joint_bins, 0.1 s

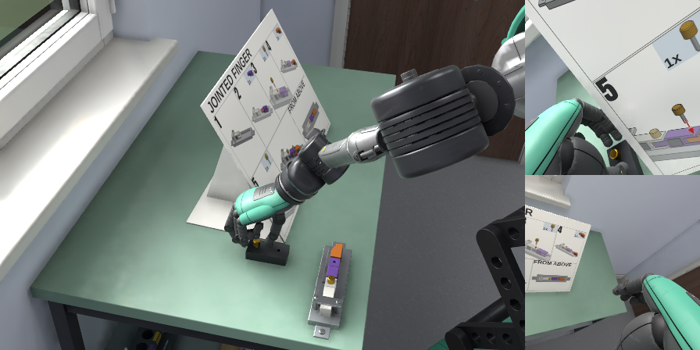R joints 117 14 -78 114 -100 103 -83, 357 73 400, 0 0 -100, 100 0 0, 96, tips 15 -12 123, 21 106 124, 4 106 125, -13 107 122, -28 104 102. L joints 52 100 -90 120 24 -49 104, 337 496 34, -1 0 -100, -70 -71 1, 26, tips 15 -26 124, 24 -68 125, 7 -68 125, -10 -40 66, -21 -39 59. Torso joints 273. Base. Camera -305 963 779, 64 -47 -61, -58 -81 2

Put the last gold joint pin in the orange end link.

128 128 128 128 128 128 128 255 128 128 128 128 128 128 128 128 128 128 128 128 128 128 128 128 129 128 128 128 129 128 69 128 128 128 128 128 128 128 128 128 128 128 128 128 128 128 128 128 128 128
